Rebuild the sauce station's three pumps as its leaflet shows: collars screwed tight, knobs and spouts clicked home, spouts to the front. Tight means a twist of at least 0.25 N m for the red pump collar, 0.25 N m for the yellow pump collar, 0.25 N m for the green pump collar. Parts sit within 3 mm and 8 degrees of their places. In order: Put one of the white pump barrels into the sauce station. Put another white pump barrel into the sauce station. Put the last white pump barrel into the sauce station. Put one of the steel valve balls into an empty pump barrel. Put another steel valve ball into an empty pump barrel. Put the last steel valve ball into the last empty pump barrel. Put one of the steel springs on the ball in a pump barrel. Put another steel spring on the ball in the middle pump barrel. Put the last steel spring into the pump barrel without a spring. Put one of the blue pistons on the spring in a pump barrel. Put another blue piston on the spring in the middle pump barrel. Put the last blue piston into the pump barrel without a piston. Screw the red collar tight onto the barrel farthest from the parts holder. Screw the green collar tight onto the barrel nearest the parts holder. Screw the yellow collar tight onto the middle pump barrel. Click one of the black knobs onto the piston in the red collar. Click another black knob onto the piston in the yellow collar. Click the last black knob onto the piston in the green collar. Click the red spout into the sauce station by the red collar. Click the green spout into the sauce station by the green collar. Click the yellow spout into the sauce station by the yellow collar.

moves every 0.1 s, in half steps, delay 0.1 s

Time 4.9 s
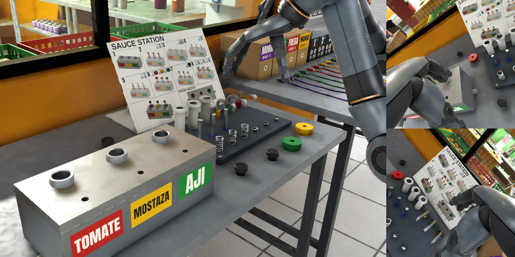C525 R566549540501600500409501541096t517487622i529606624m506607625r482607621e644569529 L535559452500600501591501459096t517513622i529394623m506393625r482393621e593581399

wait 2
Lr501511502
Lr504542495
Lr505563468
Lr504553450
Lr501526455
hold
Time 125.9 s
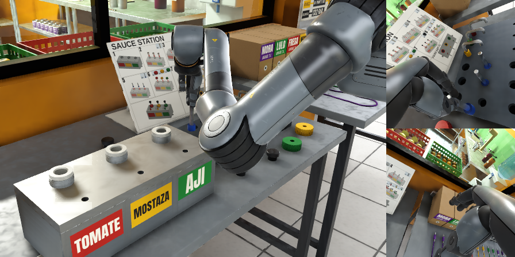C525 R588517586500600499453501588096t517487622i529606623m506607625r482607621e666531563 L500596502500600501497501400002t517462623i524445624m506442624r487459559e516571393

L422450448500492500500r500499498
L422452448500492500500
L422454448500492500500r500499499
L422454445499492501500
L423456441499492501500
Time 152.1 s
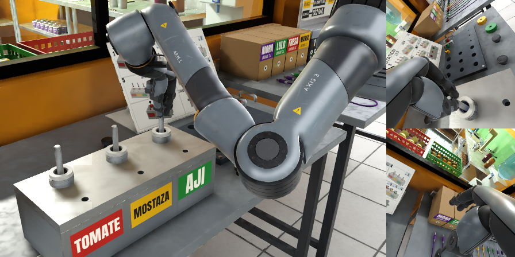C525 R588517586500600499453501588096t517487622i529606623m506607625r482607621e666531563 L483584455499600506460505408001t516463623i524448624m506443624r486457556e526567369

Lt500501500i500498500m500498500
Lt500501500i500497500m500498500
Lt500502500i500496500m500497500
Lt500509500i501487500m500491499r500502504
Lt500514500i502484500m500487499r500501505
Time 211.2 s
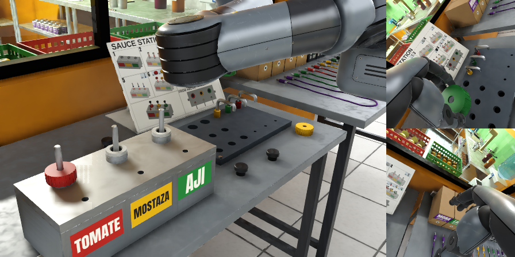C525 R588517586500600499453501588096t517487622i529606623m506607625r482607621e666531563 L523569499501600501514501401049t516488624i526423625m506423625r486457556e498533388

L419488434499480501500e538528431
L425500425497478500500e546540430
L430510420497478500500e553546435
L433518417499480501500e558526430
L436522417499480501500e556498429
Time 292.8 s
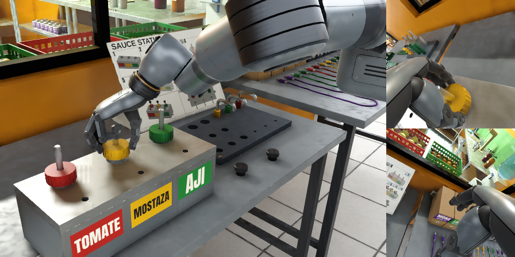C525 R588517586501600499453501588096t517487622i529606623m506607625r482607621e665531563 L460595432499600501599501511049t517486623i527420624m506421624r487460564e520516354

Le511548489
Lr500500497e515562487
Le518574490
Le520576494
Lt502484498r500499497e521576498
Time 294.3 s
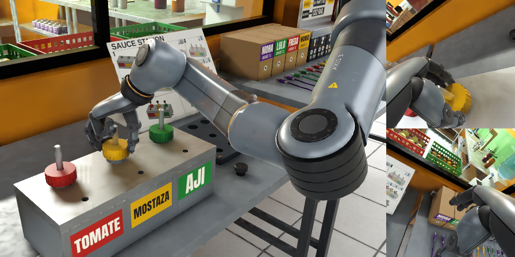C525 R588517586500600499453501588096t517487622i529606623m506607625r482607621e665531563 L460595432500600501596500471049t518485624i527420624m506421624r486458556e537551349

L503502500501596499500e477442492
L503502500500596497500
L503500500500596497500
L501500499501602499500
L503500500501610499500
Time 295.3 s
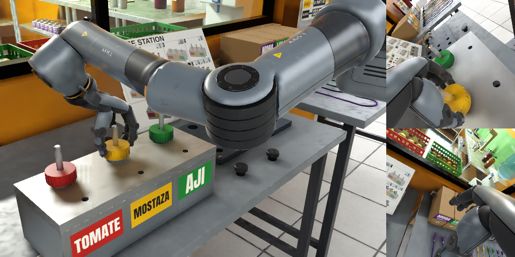C525 R587517586501600500453501588096t517487622i529606623m506607625r482607621e665531563 L460595432501600500430501429049t516486623i527421624m506421624r486458556e512545368

L501500499499564501500e463460537
L503500497499534501500
hold
Li500506500m500507499r500499500
hold
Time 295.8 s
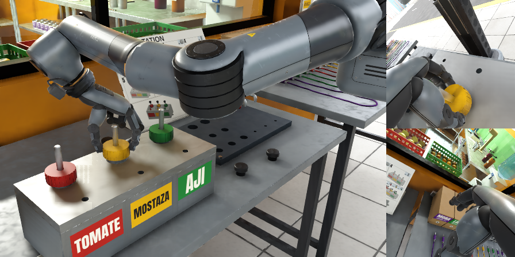C525 R588517586501600499453501588096t517487622i529606623m506607625r482607621e665531563 L460595432501600499404501472049t517487624i526422624m506423624r486458556e504540377

Lt502487499i500505500m500505499
Lt500496500i500502500m500502500r500501500e501494496
Lt500501500i500500499m500499500r500501500
L501500496500496500500t500501500i500499500e497482494
L500500497500492500500t500501500i500498500m500498500e499482493
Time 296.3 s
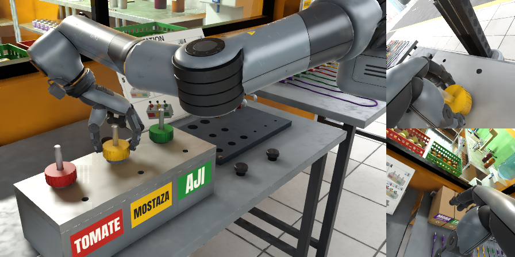C525 R588517586501600499453501588096t517487622i529606623m506607625r482607621e665531563 L460595432501600499404501472052t516489624i526421624m506422625r486458556e504539377

L499500499500476500500t500501500i500497500m500497500e507490484
L499500499499454501500t501505500i501494500m500493500r500501502
L501500499500424500500t501506500i501493500m500492500r500501505
L501498499501400501500t500504500r500502507
L500498497501388501500r500501506
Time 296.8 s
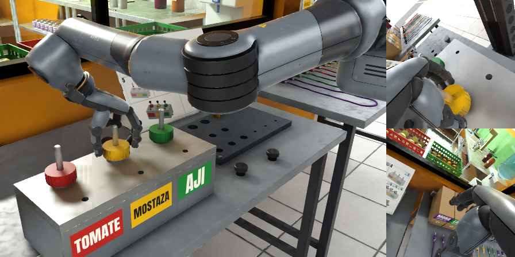C525 R587517586501600499453501588096t517487622i529606623m506607625r482607621e665531563 L460595432502600499425501433064t517494624i527414625m506414625r487459560e507535370

L500498497501386501500r500501505
L501498501501386501500
L501498504501392501500r500500502
L501498504503420500500
L501500504503448500500r500500501
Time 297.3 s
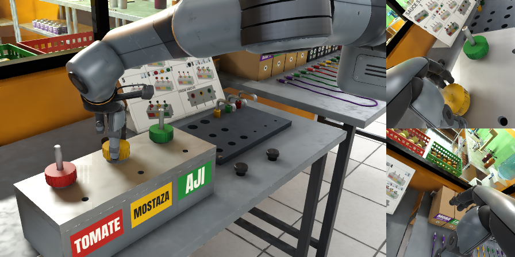C525 R588517586500600499453501588096t517487622i529606623m506607625r482607621e665531563 L460595431501600500517500401066t516495624i527413625m506412625r487460566e521512354

L499502501501460501500
L499500499500464503500
L500500497499464501500
L500500500500464500500
L500500503501464501500
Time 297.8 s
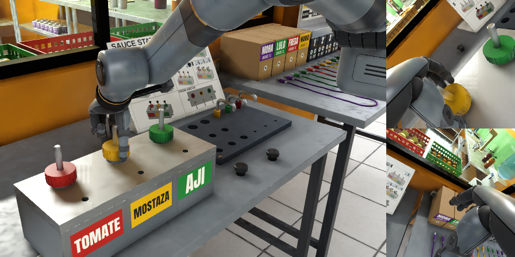C525 R588517586501600500453501588096t517487622i529606623m506607625r482607621e665531563 L460595431501600500552500415066t516495624i527413625m506412625r487460567e523498356

R499500499 L501500501501464501500
L503500500503466500500
R500500500 L499500501503466500500
L499500501501464501500
L499500501501464501500
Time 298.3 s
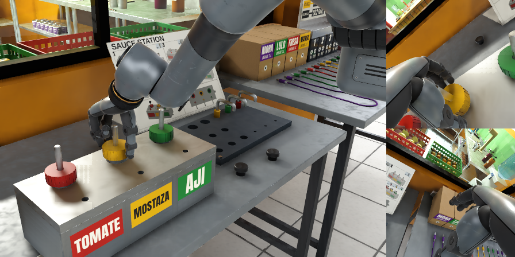C525 R588517586501600500453501588096t517487622i529606623m506607625r482607621e665531563 L461595431501600501577500436066t516495624i527413625m506412625r487460567e524496357

L499498501500454500500
L500498503500426500500
L500500500500410500500
L501498499501420501500
L501500499500442500500
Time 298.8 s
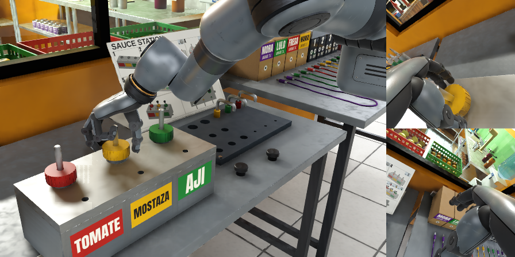C525 R588517586500600499453501588096t517487622i529606623m506607625r482607621e665531563 L460595432500600502600500491066t516495624i527413625m506412625r487460567e522506354

L500500500497470500500
hold
hold
L501500499500500500500
hold
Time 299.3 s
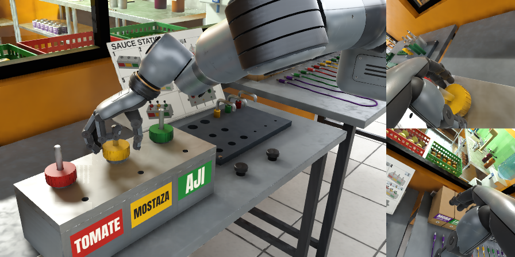C525 R588517586500600499453501588096t517487622i529606623m506607625r482607621e665531563 L460595432499600501599501511066t516495624i527413625m506412625r487460567e520517354

hold
Lt500496500i500504500m500504500
Lt500495500i499505500m500505500
Li499505500m500505500
Lt500496500i500505500m500505500
Lt500496500i500505500m500505500
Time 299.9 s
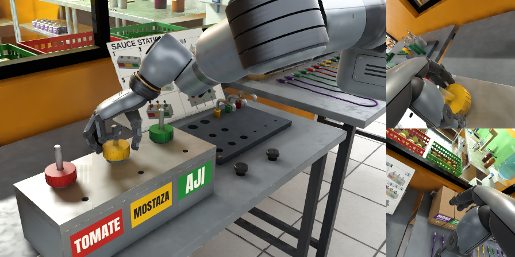C525 R588517586500600499453501588096t517487622i529606623m506607625r482607621e665531563 L460595432499600501599501511057t516491624i527417625m506417625r487460567e520517354

Lt500496500i500505500m500505500
Lt500496500i500499500m500501500
Lt500496500i500499500
Li500503500m500503499
Lt501491499i499507499m500507498r500500498
Lt501486498i499510499m500510498r500500497
Lt501486498
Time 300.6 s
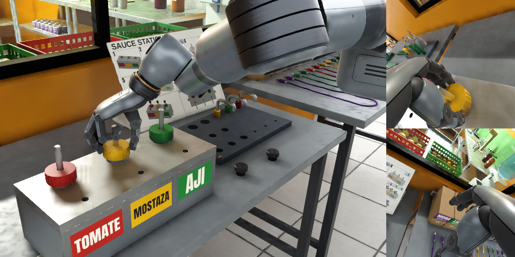C525 R588517586501600499453501588096t517487622i529606623m506607625r482607621e665531563 L460595432499600501599501511049t517486624i527420624m506421624r487460566e520517354

L501500501500506500500t501485498i499510499m500509498r500500497
L501500501500528500500r500500497
L501500501500554500500
L501500501500582500500r500500497
L501500501500594500500
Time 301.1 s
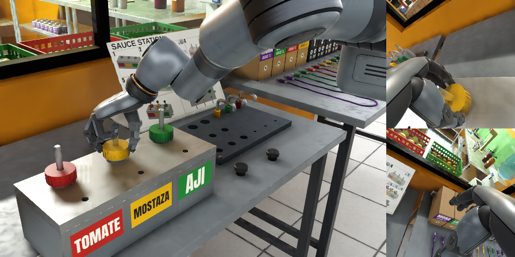C525 R588517586501600500453501588096t517487622i529606623m506607625r482607621e665531563 L460595432499600501598501483048t516486624i526421624m506421624r487460561e522509354

L501500501501574499500
L501500501501548499500i499509499r500499498
L501500501500536500500
L503500500500532500500
L503500500499532499500t502484498r500499499
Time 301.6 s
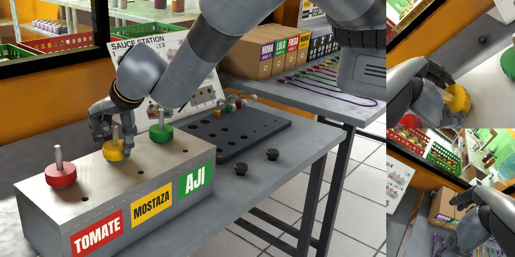C525 R587517586501600500453501588096t517487622i529606623m506607625r482607621e665531563 L460595431500600501575501433048t516486623i526421624m506421624r487459558e524496356

L501500501499534499500
L501500501500534500500
L503500500500532500500t503484498r500499499
L503500500500532500500
L503500503499534499500
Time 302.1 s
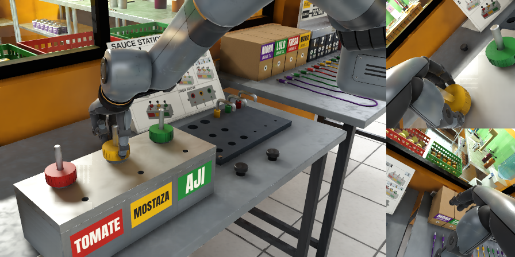C525 R588517586500600500453501588096t517487622i529606623m506607625r482607621e665531563 L460595431500600501551501414048t516486624i526421624m506422624r487458557e523496357

L504500501499536499500e501568473
L503500500500534500500
L504500499500532500500
L503500497499550499500
L503500497499582499500
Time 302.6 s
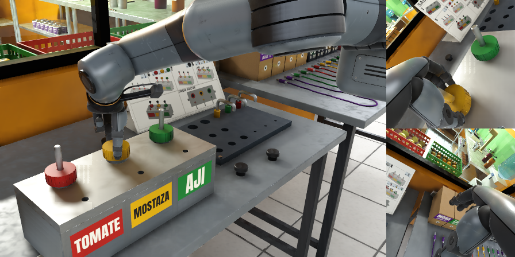C525 R588517586501600499453501588096t517487622i529606623m506607625r482607621e665531563 L460595432500600501521501402048t517486624i526422624m506422624r486457557e524512352

R501498499 L504500499499606499500
R500498497 L503502497499614499500
R500500500 L503502497499614499500
L503500497497614500500
L503500497497602500500
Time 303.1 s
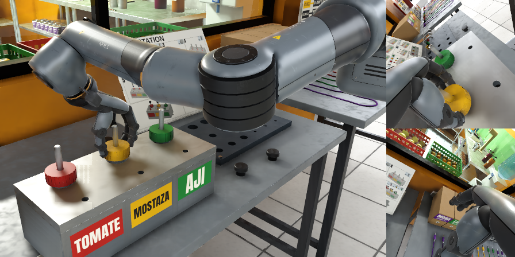C525 R587517586501600500453501588096t517487622i529606623m506607625r482607621e665531563 L460595432501600501438501422048t516486624i526422624m506422624r486457557e512538364

L503500497499578499500e465500555
L503500497499548499500e476480530
L503500497497520500500
R504498499
L503500497499500501500
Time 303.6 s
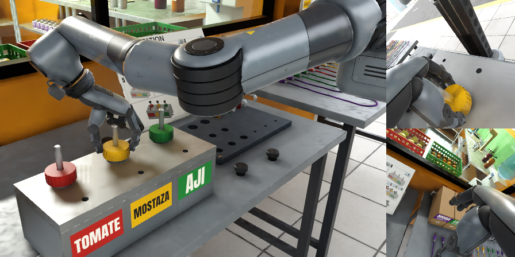C525 R587517586501600499453501588096t517487622i529606623m506607625r482607621e665531563 L460595432501600499404501472048t517487624i526422624m506423624r486457557e504539377

Lt500483497i500507499m500506499
hold
Lt500491500i500504500m500503500
L503500497500496500500t501500500i500500501m500501500
Lt501501500i500499500m500499500
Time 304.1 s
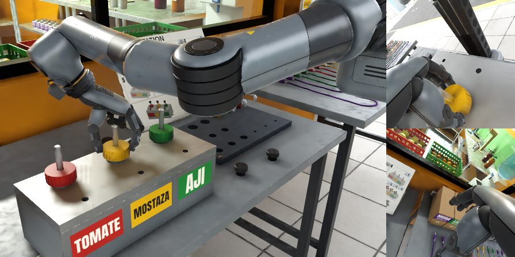C525 R588517586501600499453501588096t517487622i529606623m506607625r482607621e665531563 L460595432501600499404501473049t517488624i526422625m506422624r486457557e504539377

Lt501501500i500498500m500498500
R500500500 L500500497499486501500t501501500i500497500m500497500
L500500497499466501500t501502500i500496500m500497500
L500500497500438500500t500506500i501492500m500492500r500501504
L500500497500410500500t500505500r500502506
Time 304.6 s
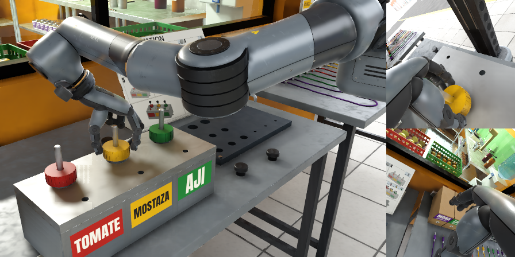C525 R588517586501600499453501588096t517487622i529606623m506607625r482607621e665531563 L460595432501600499411500455056t517491624i527418625m506419624r486457557e505538374

L500498497501392501500t499503500m500494500r500502507e549450419
L501498499501388501500r500501505
L501498501501386501500r500500504
L500498503501386501500
L501498504503404500500r500500502
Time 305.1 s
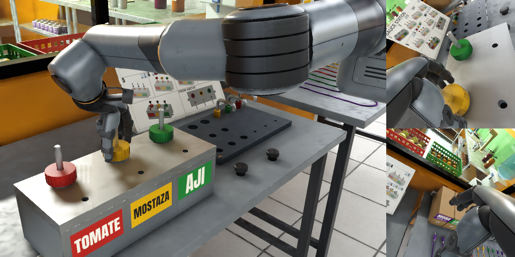C525 R588517586501600499452501588096t517487622i529606623m506607625r482607621e665531563 L460596431501600499491499400067t517495624i527412625m506412624r487460565e518524356

L503500503504436501500
L501502501501456501500
L500502500500464500500
L499500499501464501500
L499500499500464503500
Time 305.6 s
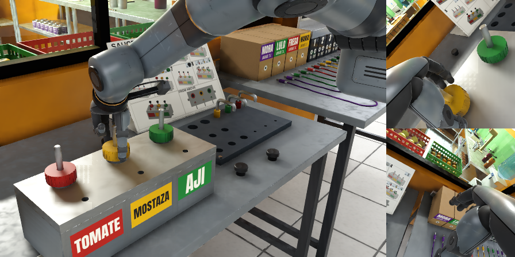C525 R588517586501600499453501588096t517487622i529606623m506607625r482607621e665531563 L460595431501600501543500410067t517495624i527412625m506412624r487460567e523502355

L501500501500466500500e503478506
L503500503500466500500
L500500503501464501500
L500502500501464501500
L499500501501464501500
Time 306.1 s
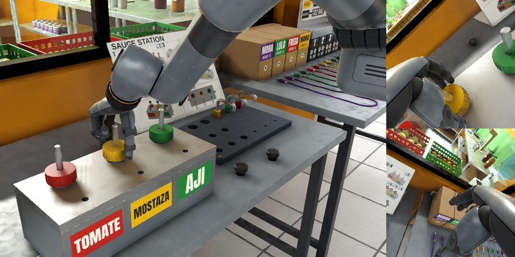C525 R588517586501600499453501588096t517487622i529606623m506607625r482607621e665531563 L461595432501600501570500428067t517495624i527412625m506412624r487460567e524496357

L499498501501464501500
L499498501501462501500
L499498501501440501500
L500500500501414499500
R500500500 L500500500500412500500
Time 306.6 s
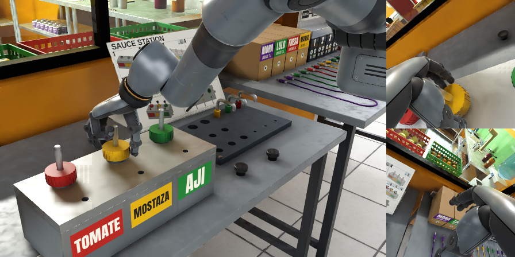C525 R588517586500600499453501588096t517487622i529606623m506607625r482607621e665531563 L460595432500600501594501467067t517495624i527412625m506412624r487460567e524500355

L501500499500428500500
L501500499500456500500
hold
hold
hold
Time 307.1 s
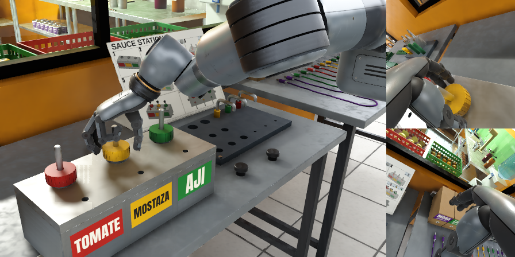C525 R588517586501600499453501588096t517487622i529606623m506607625r482607621e665531563 L460595432499600502599501511067t517495624i527412625m506412624r487460567e520518354

Lt500499500i500501500m500501500
L500500500t500495500i500505500m500505500
hold
Lt500495500i500505500m500505500
Lt500495500i500505500m500505500
Li500505500m500505500
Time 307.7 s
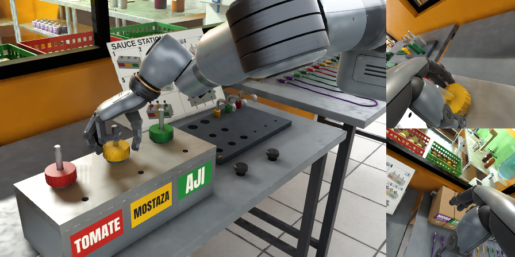C525 R588517586501600499453501588096t517487622i529606623m506607625r482607621e665531563 L461595432499600502599501511057t517491624i527417625m506417624r487460567e520518354

Lt500496500i500500499m500501500
Lt500496500i500499500m500499500
Lt500499500i500501500m500501500
Lt501494499i500505500m500505499r500500498
Lt501488499i499509500m500509499r500500497
Lt501485498i499509499m500510498
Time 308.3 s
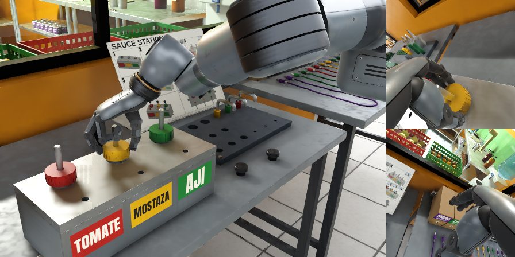C525 R588517586500600499453501588096t517487622i529606623m506607625r482607621e665531563 L461595432499600501599501511051t517486623i527419625m506419625r487460566e520518354

Lt501485498i499509499m500510498r500500497
L503500500500516500500t501484498r500500497
L501500501500540500500
L501500501500568500500i499509499r500500497
L501500501500592500500
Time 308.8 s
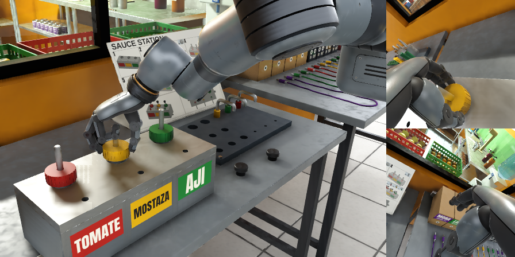C525 R588517586501600499453501588096t517487622i529606623m506607625r482607621e665531563 L460595432499600501600501491049t516485623i527420625m506420624r487460561e521512353

L501500501500586500500
L501500501500558500500t502485498r500499497
L501500501500540500500
L501500501501534499500
L501500501501532499500
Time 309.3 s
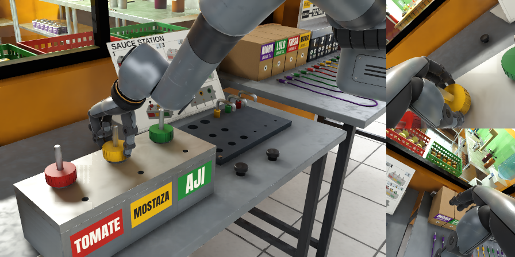C525 R587517586501600500453501588096t517487622i529606623m506607625r482607621e665531563 L460595431500600501577501436049t516485623i527420625m506420624r487459557e524496357

L503500503500532500500r500498499
L503500503499532499500
L501500501499530499500e489474528
L503500503500524500500
L504500501500522500500
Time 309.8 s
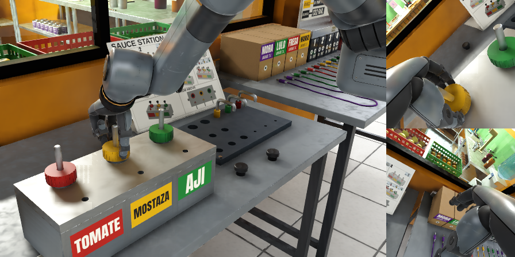C525 R588517586501600500453501588096t517487622i529606623m506607625r482607621e665531563 L460595431500600501556501417049t516486623i527420624m506421624r486457556e522492361

L503500500500522500500
L504500501499522499500e508566460
L504500501499522499500e506560472
L504500501499522499500
L504500501501520499500
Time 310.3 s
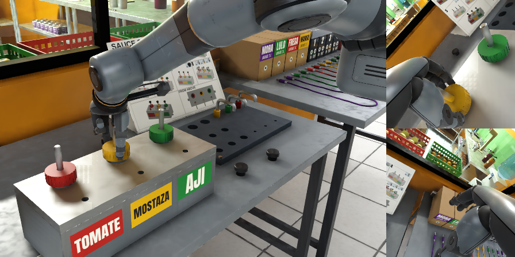C525 R587517586501600499453501588096t517487622i529606623m506607625r482607621e665531563 L460596431500600501538501408049t516486623i527421624m506421624r486457556e524505353

L504500501501520499500
L504500501499522499500
L504500499499528499500
L503500497499558499500t503483498
L503500497499594499500
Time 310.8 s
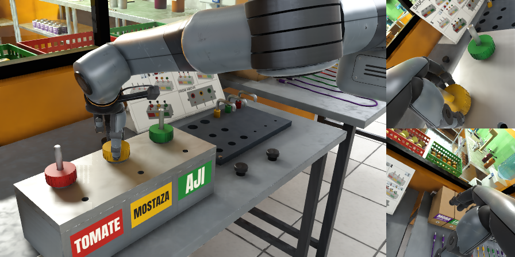C525 R588517586501600499453501588096t517487622i529606623m506607625r482607621e665531563 L460596431500600501514501401049t516486623i527420624m506421624r486457556e524517351

R500500497 L503500497500612497500
L503502497500614497500
R500500500 L504500499499614499500
L504500499497610500500
L504500499497590500500e461512565
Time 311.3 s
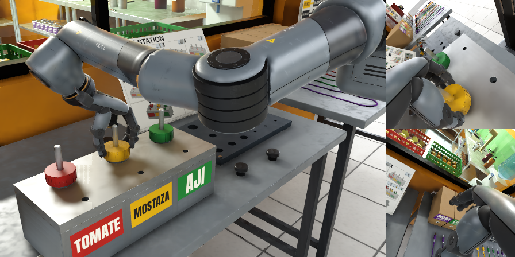C525 R587517586501600500453501588096t517487622i529606623m506607625r482607621e665531563 L460596432501600500423501437049t516486624i527421624m506421624r486457556e511540366

L503500497499564499500e473488541
L504500496500534500500
hold
hold
R504498499 L503500497497500500500
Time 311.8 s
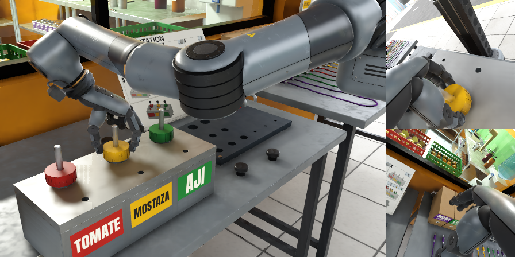C525 R587517586501600499453501588096t517487622i529606623m506607625r482607621e665531563 L460596432501600500404501472049t517487624i526421624m506422624r486457556e504540377

hold
hold
L503500497500498500500t501487498i500505499m500505499
L503500497500496500500t500496500i500502500m500502500
Lt500501500i500499500m500499500
L503500497500492500500t500501500i500498500
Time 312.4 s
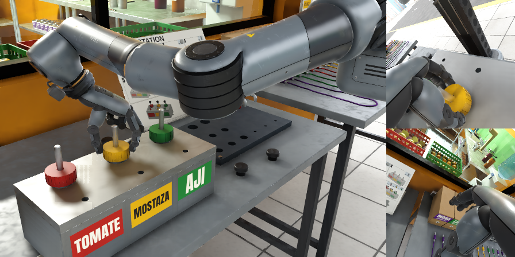C525 R587517586501600499453501588096t517487622i529606623m506607625r482607621e665531563 L460596432501600499404501472050t517487624i526421624m506422624r486457556e504540377

L503500497500476500500t500501500i500498500m500498500
L500500497500454500500t501501500i500497500m500497500e514484466
L500500497499424501500t501504500i501494500m500494500r500501502
L501500499499398501500t501506500i501493500m500492500r500502505
L501498499501388501500t500504500r500503506
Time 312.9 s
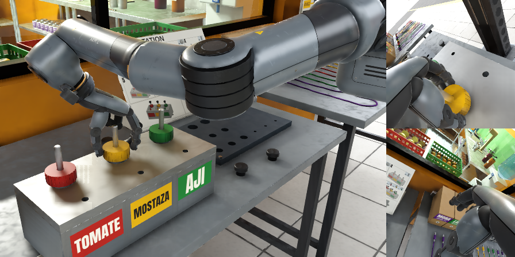C525 R587517586501600499453501588096t517487622i529606623m506607625r482607621e665531563 L460596432501600499419500442057t517491624i527417624m506418624r486457556e508537370

L501496499501386501500i500498500r500502507
L500496500501384501500r500501505e553394440
L500498503503392500500r500500504
L501500504504420501500
L501502504501448501500
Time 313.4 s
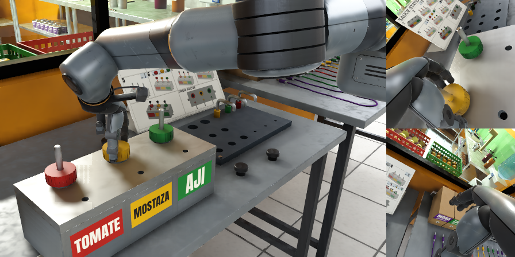C525 R588517586501600500452501588096t517487622i529606623m506607625r482607621e665531563 L460596431502600499500499400066t517495624i527412624m506412624r487460565e521515353

L500500503501460501500
L500500500501464501500
L501502499501464501500
L500500500501464501500
L501500501500464500500
